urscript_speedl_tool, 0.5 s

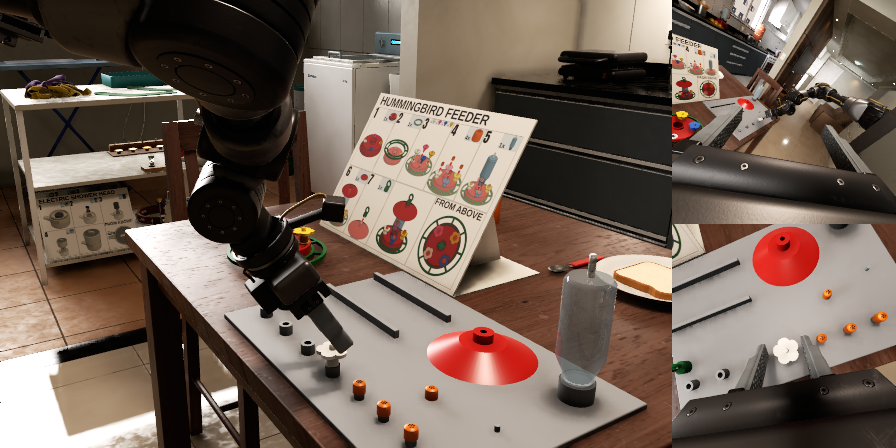R -6 354 689, 51 84 21, 38 0 -92, 46. L -446 10 1031, 81 7 -58, -52 -36 -78, 110. Base. Camera 422, 0 31 95, 100 0 0

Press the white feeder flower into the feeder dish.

speedl(in_tool([-0.016, 0.000, 0.026, 0.00, 0.00, 0.00]), a=5) # right
rq_move(147) # right
speedl(in_tool([0.000, 0.000, 0.000, 0.00, 0.00, 0.00]), a=5) # left
rq_move(0) # left
set_base([0.000, 0.000, 0.000])
